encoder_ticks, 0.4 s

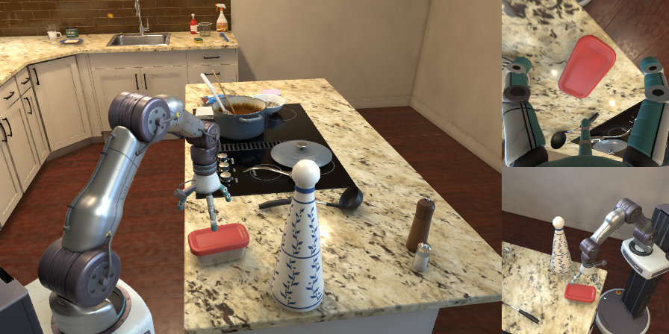R joints -9 36 92 52 -45, 453 64 168, 0 0 -100, 58 81 0, 119, tips 0 -76 119, 67 38 118, -66 38 119. Torso joints 752. Camera -187 -567 805, 69 53 -49, 60 -80 0
1944,2455,3099,2637,1532,119,0,-76,119,67,38,118,-66,38,119,752

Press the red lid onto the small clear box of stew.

done
